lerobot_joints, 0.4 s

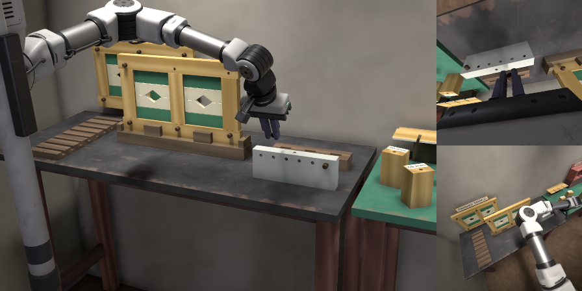R joints 5 100 103 96 107 80 77, 674 -417 145, 43 -1 -90, 1 100 -1, 11. Torso joints 674. Base. Camera -528 -890 630, 82 43 -37, 45 -89 -4
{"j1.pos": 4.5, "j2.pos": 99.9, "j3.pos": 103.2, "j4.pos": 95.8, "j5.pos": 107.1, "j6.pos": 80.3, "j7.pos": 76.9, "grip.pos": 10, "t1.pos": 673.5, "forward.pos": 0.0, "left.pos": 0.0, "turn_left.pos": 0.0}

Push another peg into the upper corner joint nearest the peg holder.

{"j1.pos": -9.3, "j2.pos": 104.5, "j3.pos": 97.3, "j4.pos": 103.6, "j5.pos": 101.9, "j6.pos": 81.0, "j7.pos": 84.1, "grip.pos": 0, "t1.pos": 673.0, "forward.pos": 0.0, "left.pos": 0.0, "turn_left.pos": 0.0}
